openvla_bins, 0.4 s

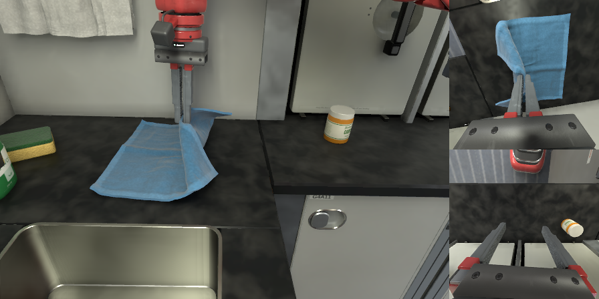R 448 -139 526, -2 85 52, -100 -7 6, 80. L -76 -61 540, -5 87 48, -99 -9 6, 4. Camera 324, 3 -85 -53

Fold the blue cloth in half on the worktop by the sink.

128 128 128 128 128 128 255 81 146 145 138 126 134 15
